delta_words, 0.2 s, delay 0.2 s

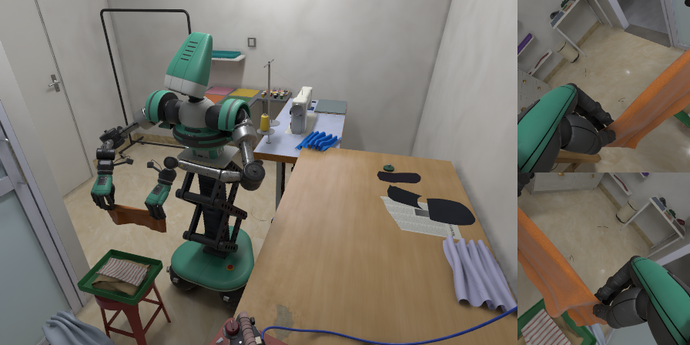R -629 798 1082, 1 100 -2, 2 -2 -100, 0, tips 14 35 125, 21 49 125, 4 50 126, -13 48 122, -28 49 110. L -417 797 1020, 0 100 0, 49 0 87, 0, tips 16 -36 125, 23 -51 126, 4 -51 127, -12 -47 122, -28 -49 110. Base. Camera 1731, -1 51 86, 100 1 0

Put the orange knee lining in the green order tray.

R right 1 tipaway 0t503521492i498488496m500495497r500499499l500500500 L right 1 tipaway 0t501480492i497512495m500509495r500500500l500500500 B496457386
